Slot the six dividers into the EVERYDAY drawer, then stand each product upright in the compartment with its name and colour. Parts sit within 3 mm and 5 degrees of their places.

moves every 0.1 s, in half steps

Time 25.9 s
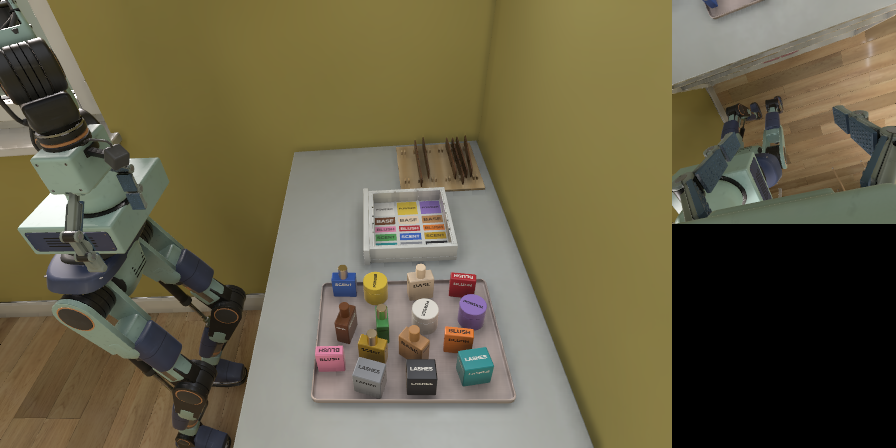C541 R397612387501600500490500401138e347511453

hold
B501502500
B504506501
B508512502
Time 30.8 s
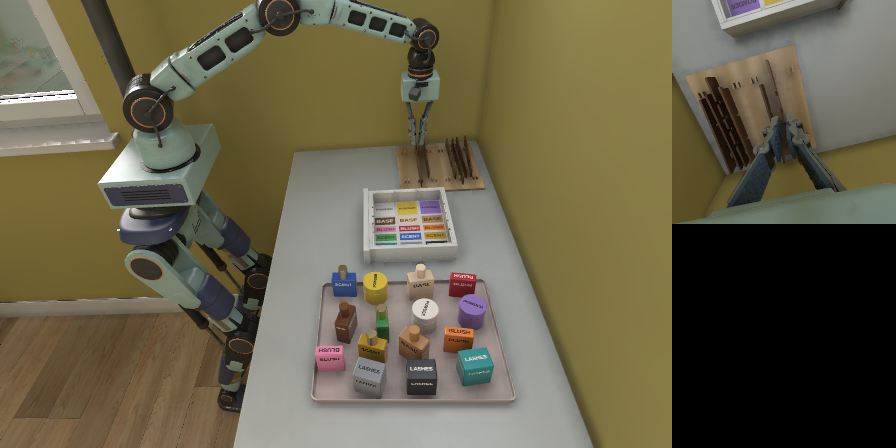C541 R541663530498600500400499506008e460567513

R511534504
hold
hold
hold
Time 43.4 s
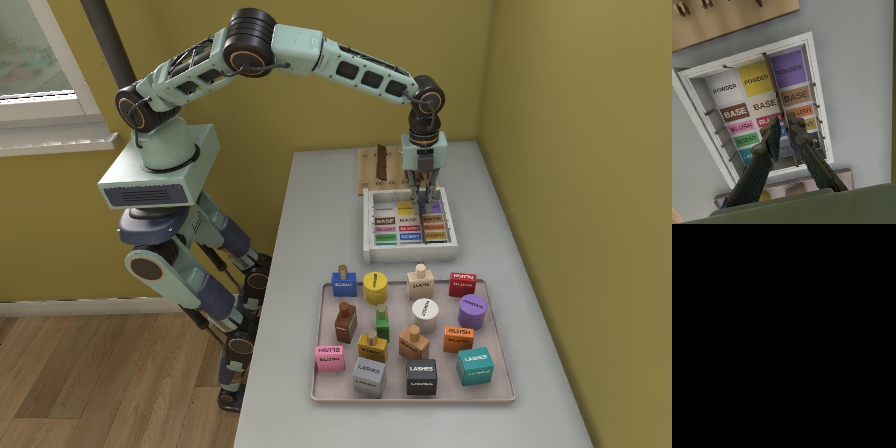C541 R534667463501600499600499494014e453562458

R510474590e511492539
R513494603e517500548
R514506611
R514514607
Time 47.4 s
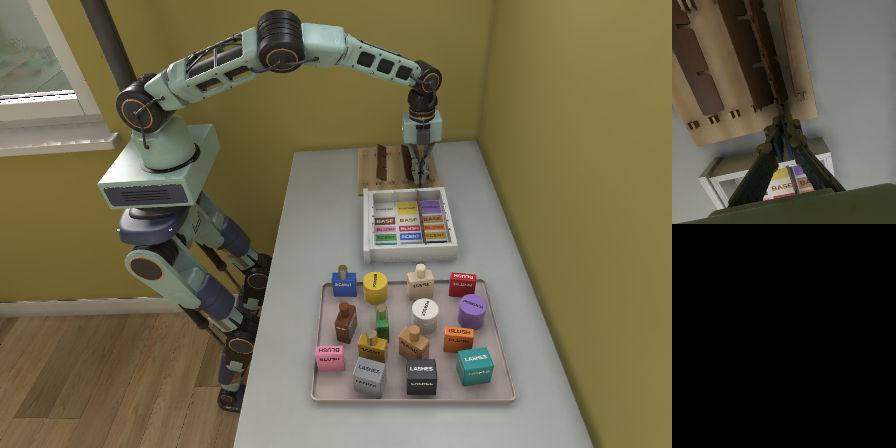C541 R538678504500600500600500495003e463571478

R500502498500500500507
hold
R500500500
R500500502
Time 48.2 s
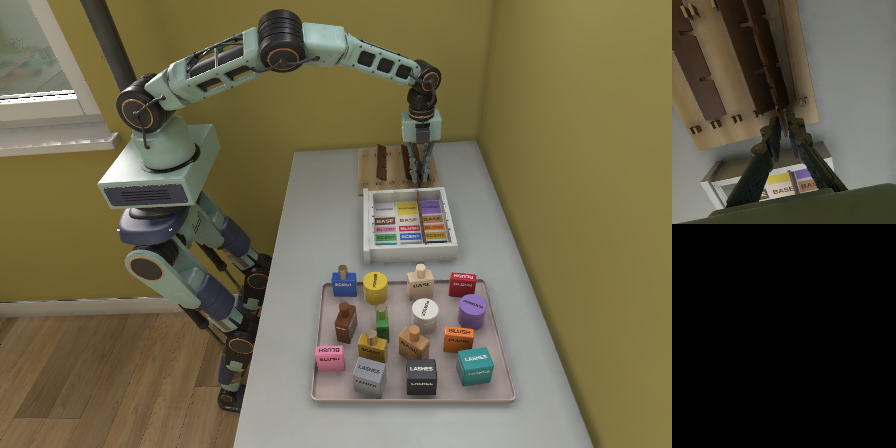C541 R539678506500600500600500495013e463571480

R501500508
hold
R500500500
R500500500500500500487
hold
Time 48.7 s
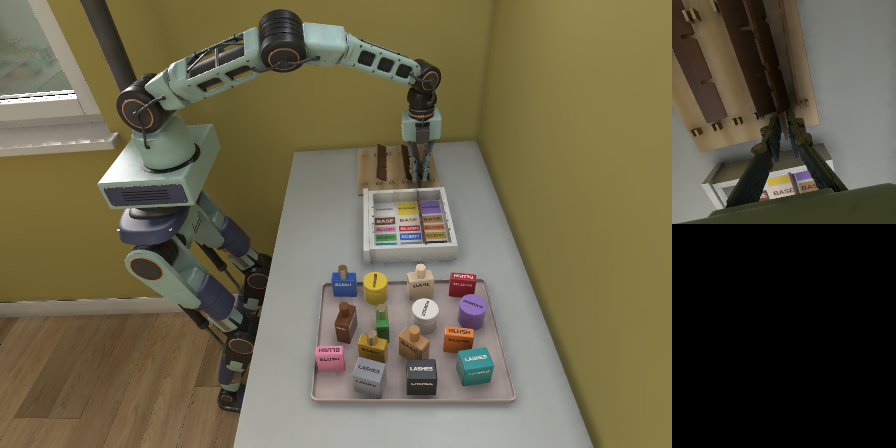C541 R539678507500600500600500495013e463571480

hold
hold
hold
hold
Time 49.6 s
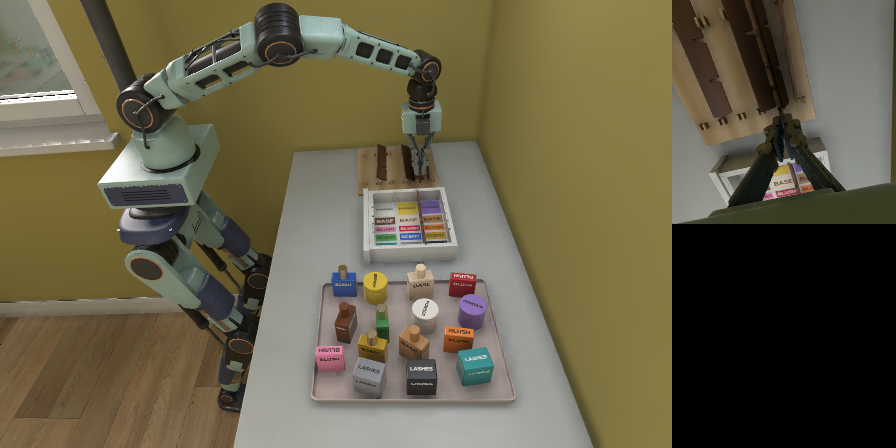C541 R539671507501600500600499495003e462568480

R494436489
R486454460e477466466
R477478429
R468496406502500500500
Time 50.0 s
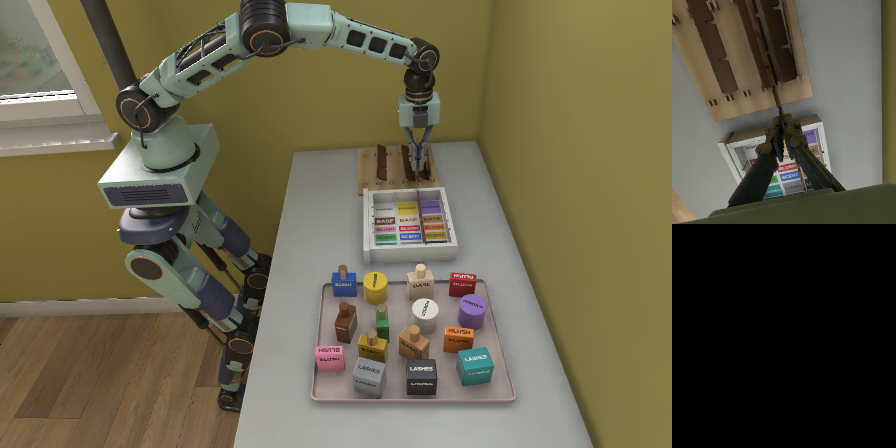C541 R535662496501600500600499495003e457561474

R464504395
R464506393
R464508391
R464506391
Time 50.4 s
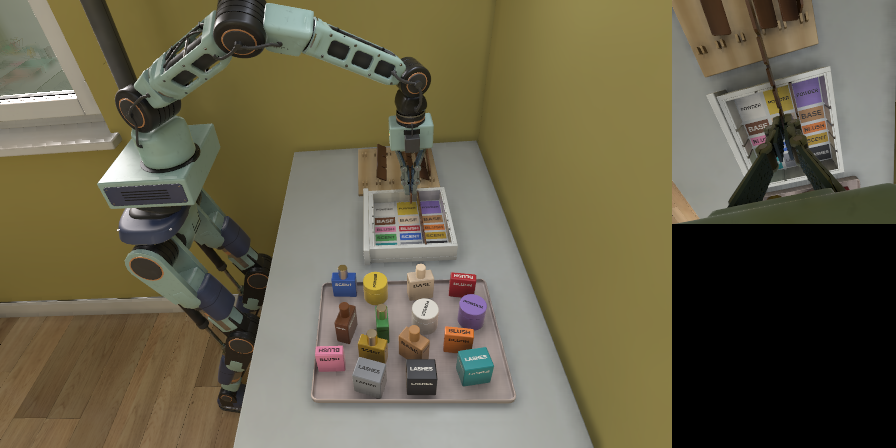C541 R527664472501600501600499495003e449555460

R464506391498502500500
R464508391
R465508397e464500446
R473506418e471504454
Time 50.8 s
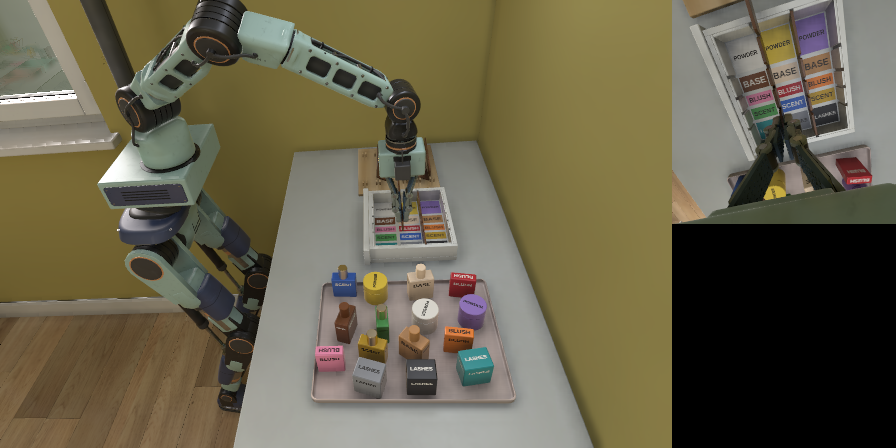C541 R519665449501600500600499494003e442553448

R479504439e480502471
R491502471
R499500492
hold
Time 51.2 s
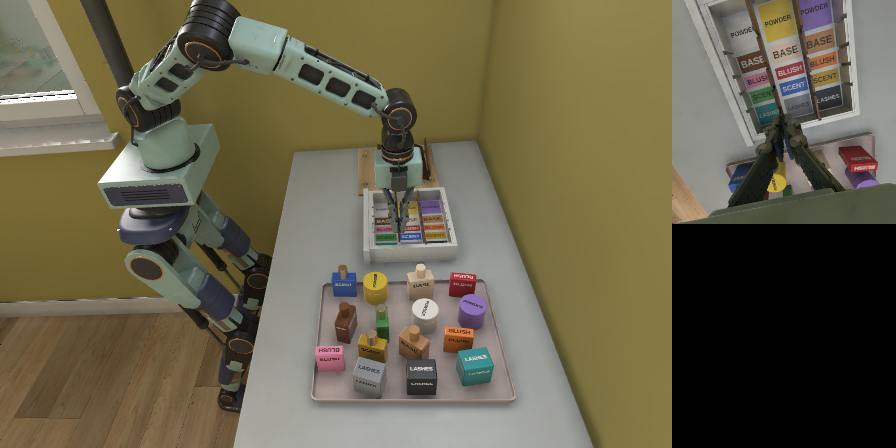C541 R517666443501600500600499494003e439554444

hold
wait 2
R500504500
R500510500
R500512500
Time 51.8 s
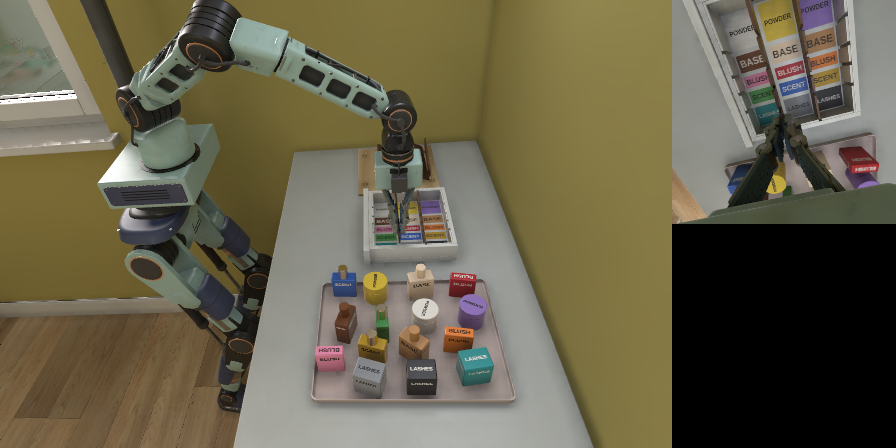C541 R517667443501600500600499494003e440554444

R500512500
R500510500
R500510500
R500512502
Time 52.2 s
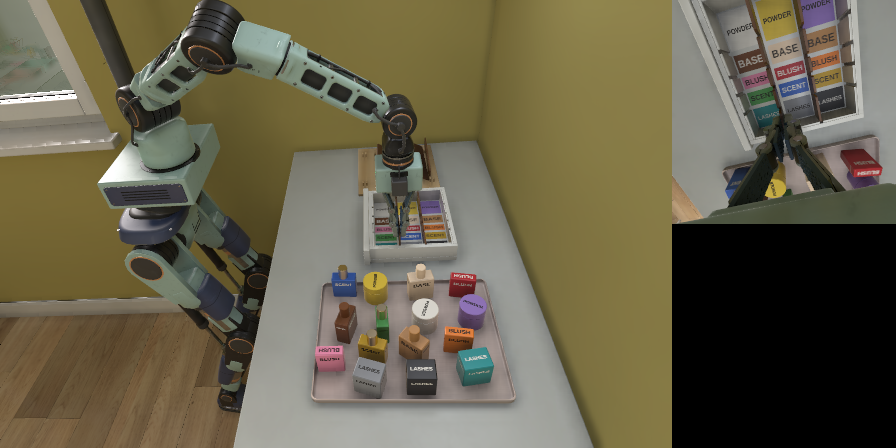C541 R517669443501600500600499494003e440555444

R500514500502500498500
R500512500
R500510500500500500500
R500510500
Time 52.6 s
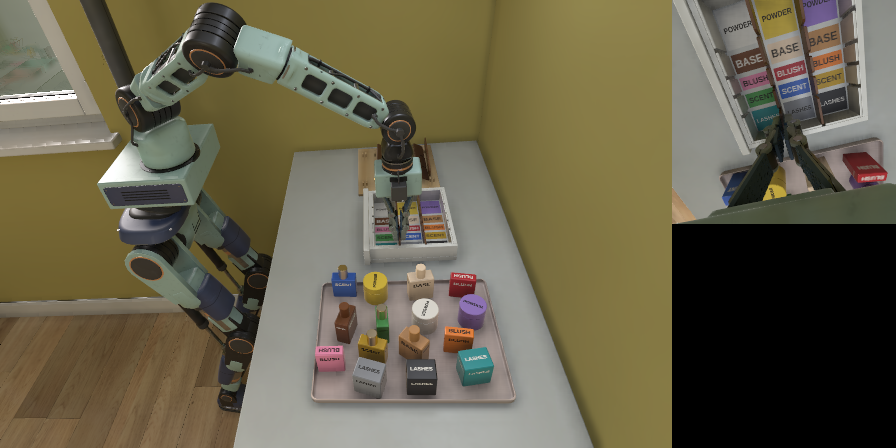C541 R517672443502600500600498494003e441557444

R500510500
R500510500
R500512500
R500512500
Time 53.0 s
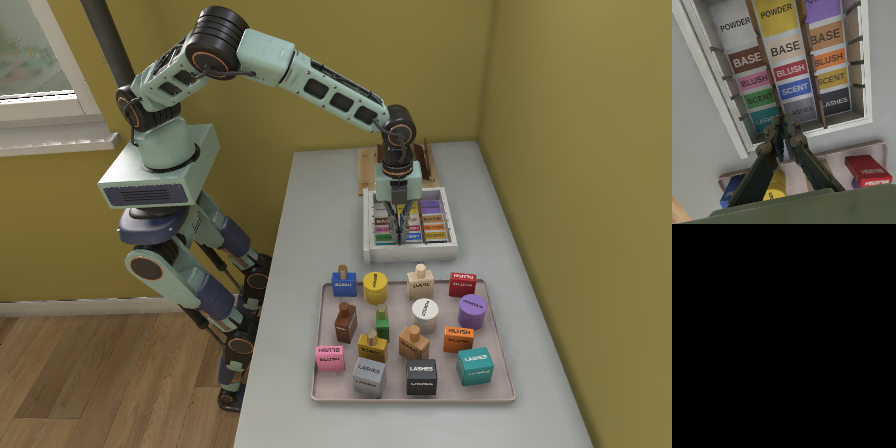C541 R517674443501600500600499494003e442558444

R500512500
R500510500
R500510500
hold
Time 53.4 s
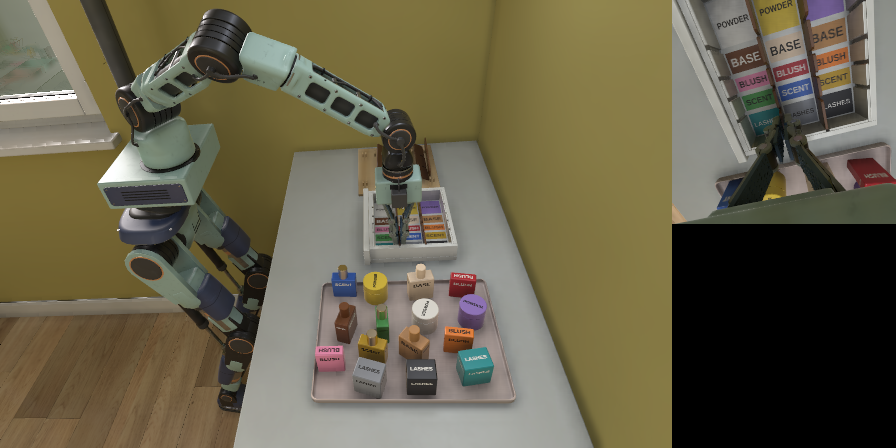C541 R517676443502600500600498494003e442559443

hold
R500502500500500500510
R500502500500500500508
R500502500
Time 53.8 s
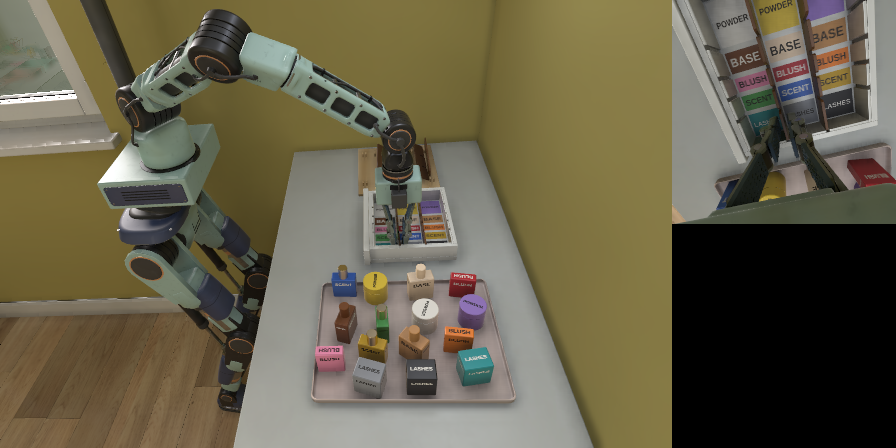C541 R517677443502600500600498494014e442559443

hold
R500496500
R500474500
R501452506
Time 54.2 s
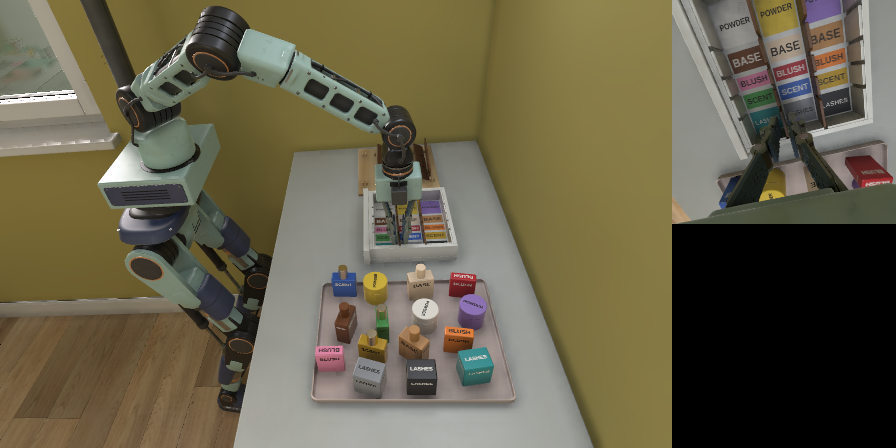C541 R517673443502600500600498494014e442558444

R509452529
R519464560
R528482588500500498500
R536494607499500496500
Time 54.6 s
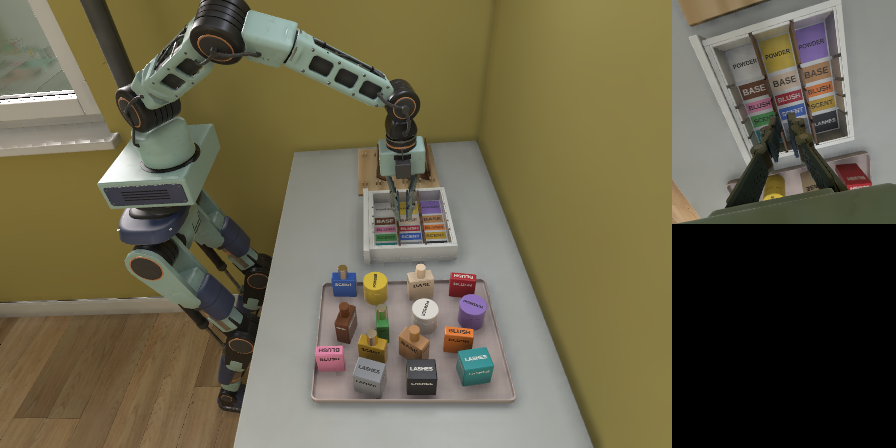C541 R522666458503600500600497494014e443554450

R538500619499500496500
R538502617499502496500
R538502617501502496500
R538502617501500496500e534520555
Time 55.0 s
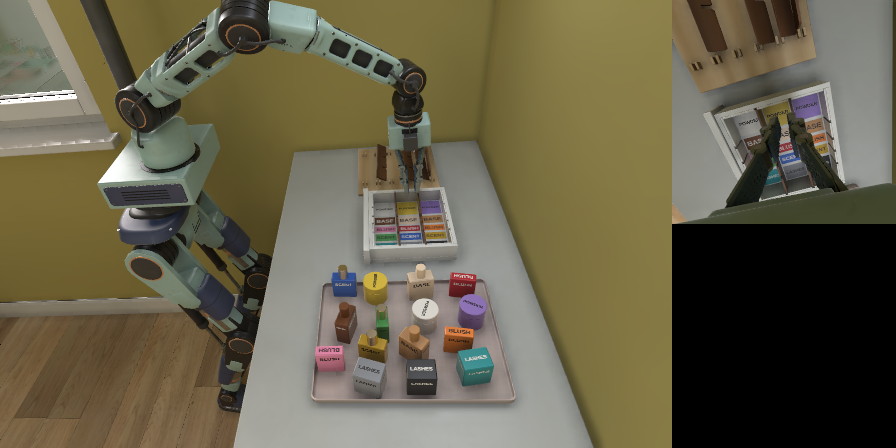C541 R531667484506600500600494493014e451555464

R540502619501500496500
R540502619501500496500
R538502617499500496500
R538502615499500494500
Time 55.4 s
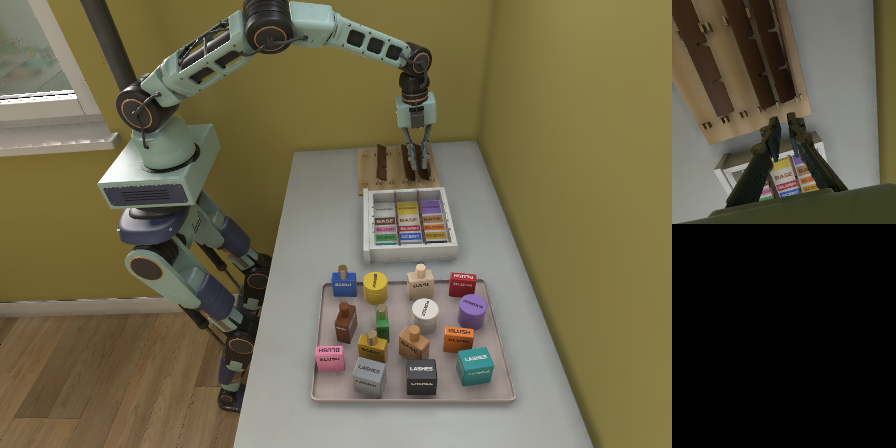C541 R539667511508600499599492493014e458561478

R538502619501500494500
R537502611
R531502592
R523500567
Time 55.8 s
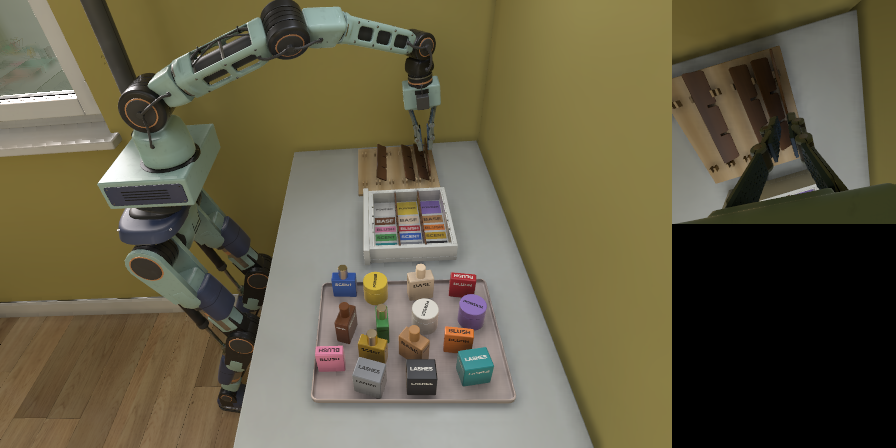C541 R546668533510600499599490493014e464570495

R510500535
R504500511502500498500
hold
hold
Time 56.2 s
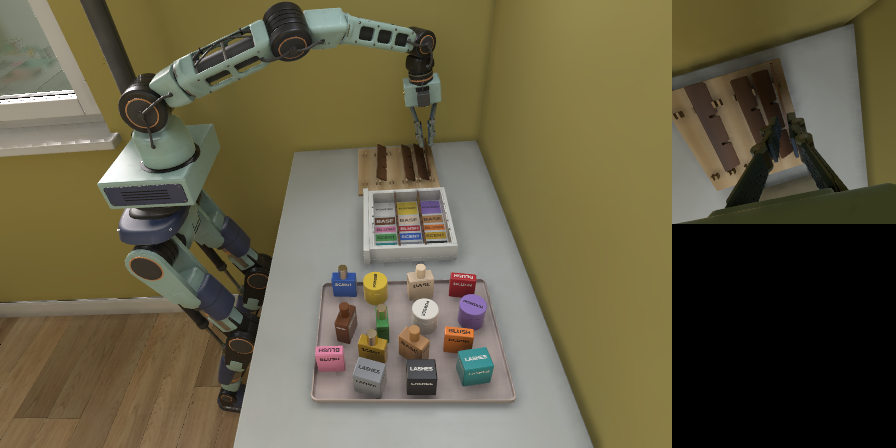C541 R547667536510599500599490493014e464573499

R502518500500502500500
R504536497
R504540499500502500500
R502532500
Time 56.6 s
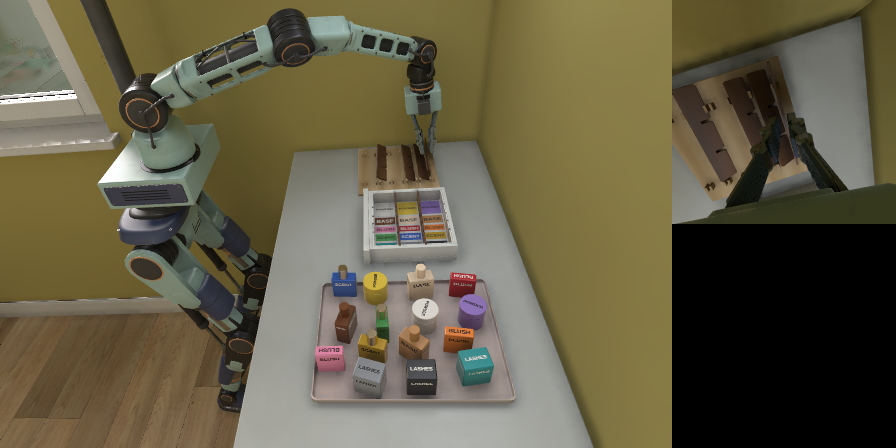C541 R548674535510599500599490491014e465576499

R502526500
R502524500
R502514500
hold
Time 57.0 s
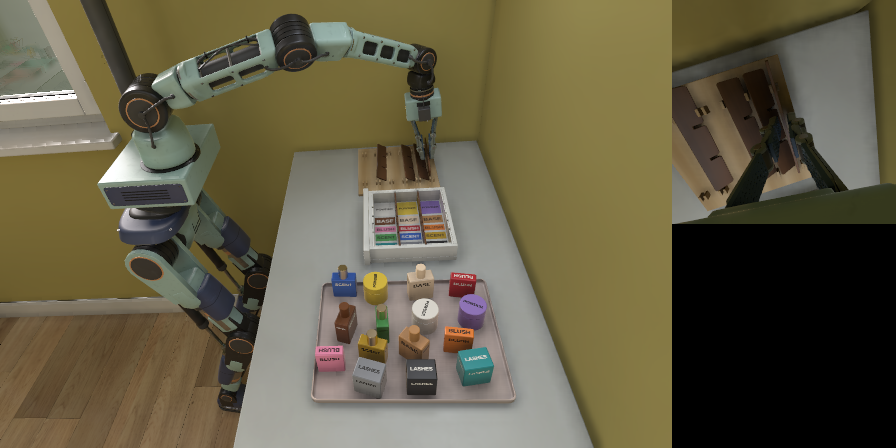C541 R548678535510599500599490491014e466579500

R500500500
hold
R500500500500500500486
hold
hold
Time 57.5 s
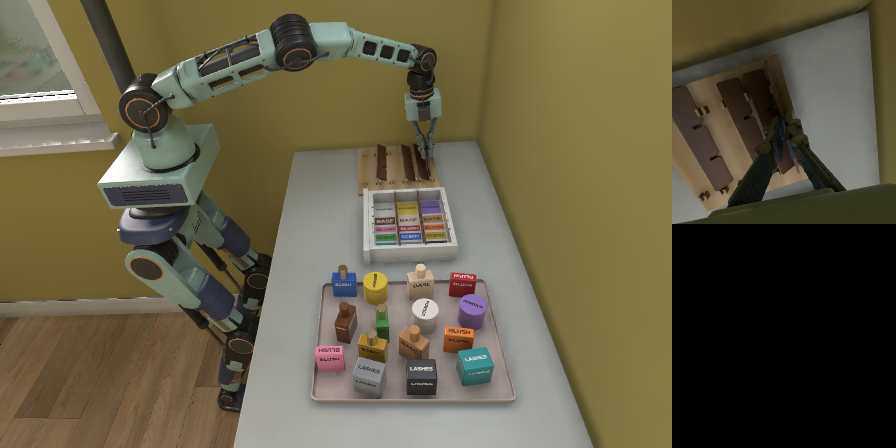C541 R548678535510599500599490491004e466579500

hold
hold
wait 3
R500498500
R500494500
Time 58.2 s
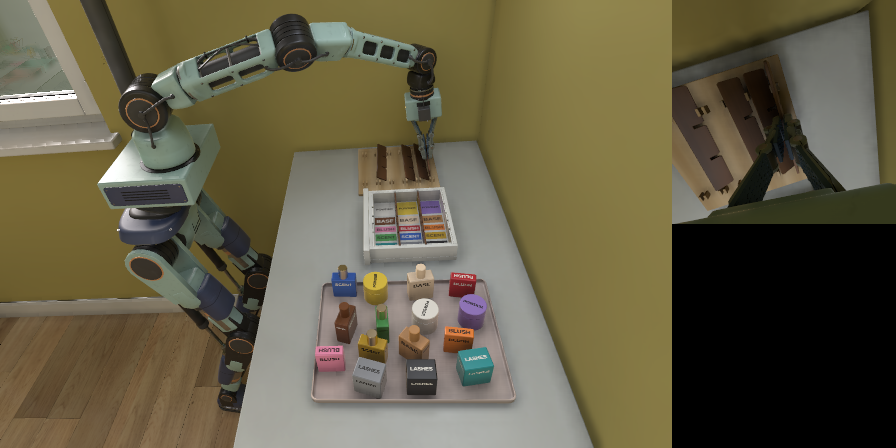C541 R548678535510599500599490492003e466579500

R498486500
R498478498
R497464496500504500500
R495454487500512500500
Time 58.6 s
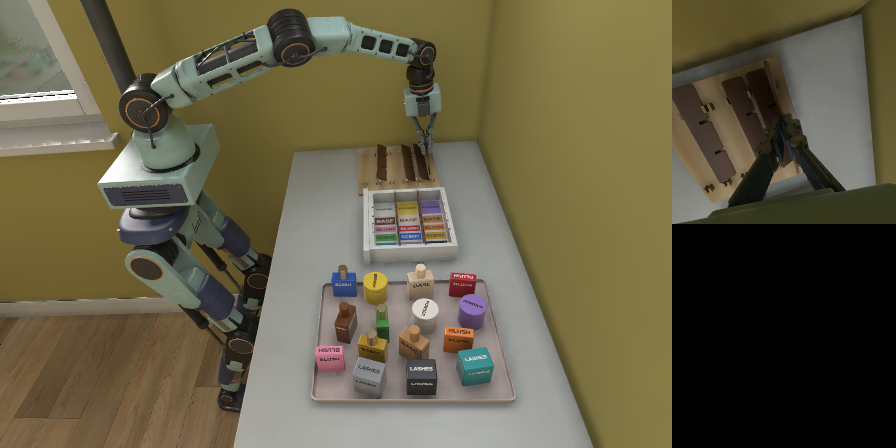C541 R548673535511599500599489490003e465576499

R486456460500530502500e488460470
R477462429503546504500
R472478414503556506500
R470492412503562506500
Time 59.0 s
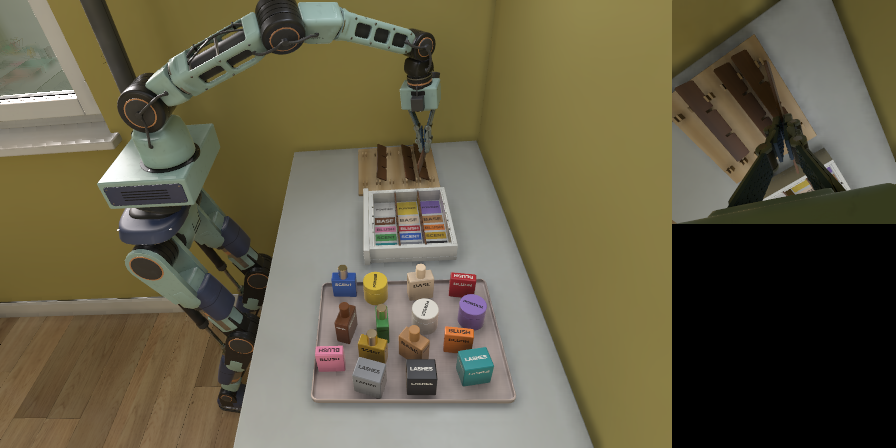C541 R544665522509600498591491460003e462565491

R470500416501566506500
R471500418501566506500
R473502422503564504500
R473502420503566504500
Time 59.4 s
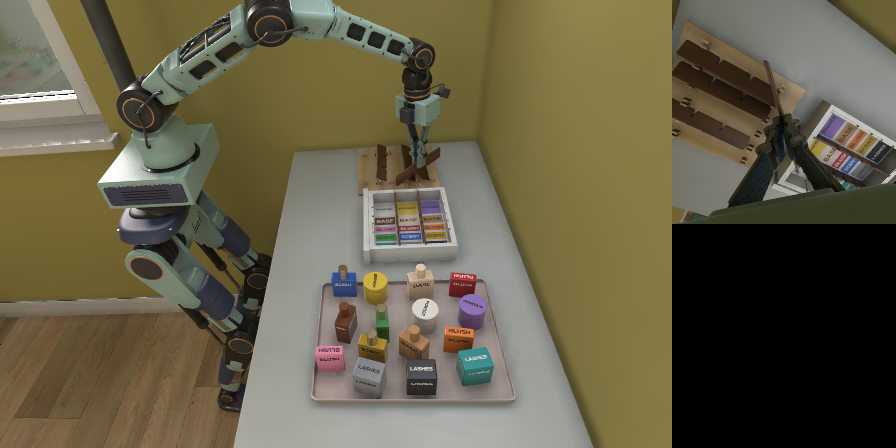C541 R537665504504600497561495421003e458559483

R473500420505564503500
R470500416504564501500
R469502410502562502500
R469502410502556502500
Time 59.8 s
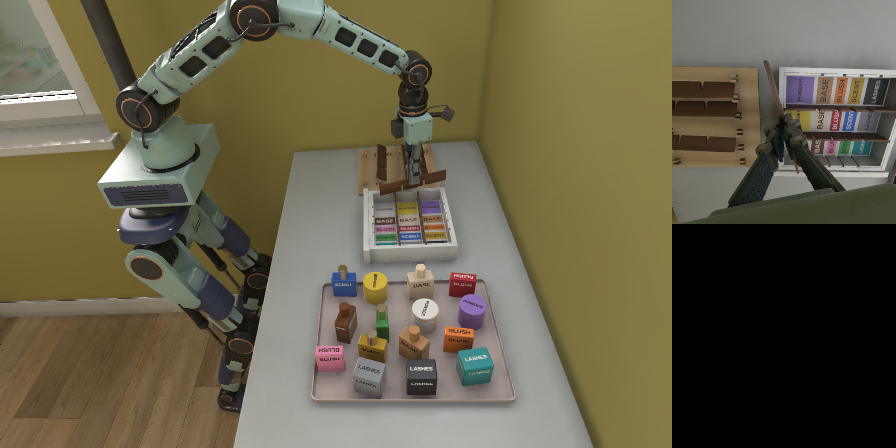C541 R531666485502600499517499401003e453553476

R474502424502542502500
R482500448502526502500
R491500473
R496500491498504500500
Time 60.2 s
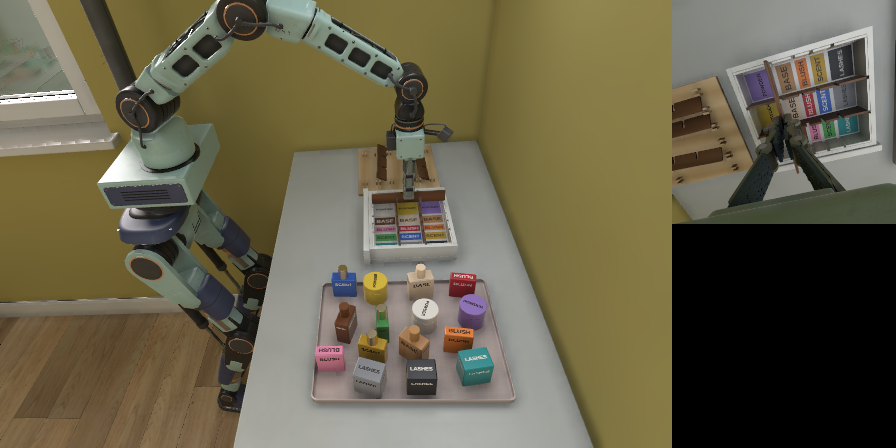C541 R527666473501600501494501400003e451551470

hold
hold
R502500500
R502506500
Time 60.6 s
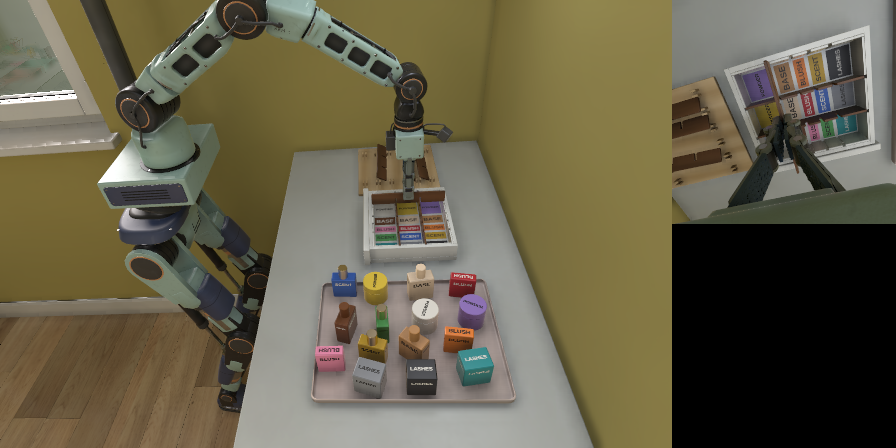C541 R527666473501600500494500400003e451551471

R500510502
R500512502
R500512500
R500512500
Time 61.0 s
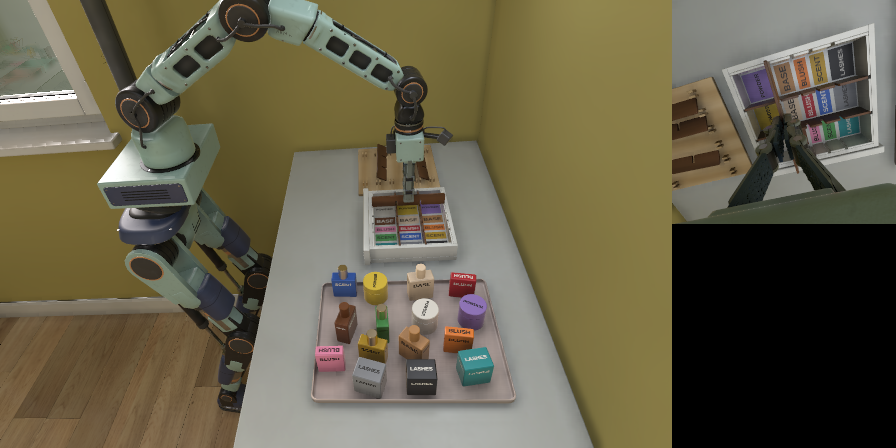C541 R527668473501600500494500400003e451552471

R500510500
R500510500
R500510500
R500510500
